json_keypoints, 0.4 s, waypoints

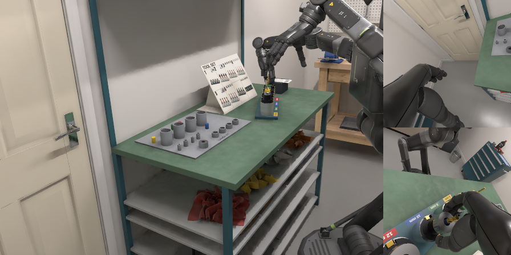R 384 -546 153, 1 0 -100, -33 94 0, 49, tips 14 13 124, 23 76 125, 7 77 125, -10 43 57, -22 41 51. L 407 290 422, 0 0 -100, -97 -25 0, 96, tips 15 12 123, 21 -106 124, 4 -106 125, -13 -107 122, -28 -104 102. Base. Camera 572 1453 668, 12 -92 -37, -99 -11 -5
{"right": {"points": [382.8, -546.3, 273.3, 394.8, -578.3, 153.3, 372.2, -513.5, 153.4], "thumb": [13.9, 12.9, 124.5], "index": [23.2, 76.0, 125.4], "middle": [6.7, 76.9, 125.4], "ring": [-9.7, 42.6, 56.7], "little": [-22.2, 41.5, 51.1]}, "left": {"points": [407.2, 289.8, 541.7, 351.0, 275.9, 421.7, 463.4, 304.6, 421.8], "thumb": [15.1, 12.0, 123.1], "index": [21.1, -105.7, 124.2], "middle": [4.0, -106.2, 125.3], "ring": [-12.5, -106.9, 121.5], "little": [-28.1, -104.4, 102.2]}, "base": [0.0, 0.0, 0.000]}

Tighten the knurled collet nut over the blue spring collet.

{"right": {"points": [382.9, -545.2, 274.7, 417.1, -557.7, 154.8, 349.3, -532.8, 154.6], "thumb": [14.9, 12.8, 124.5], "index": [23.2, 80.5, 125.3], "middle": [6.7, 80.2, 125.2], "ring": [-9.7, 39.4, 64.1], "little": [-21.4, 39.5, 57.2]}, "left": {"points": [406.9, 290.4, 542.3, 350.8, 276.4, 422.2, 463.2, 305.0, 422.4]}, "base": [0.0, 0.1, 0.000]}
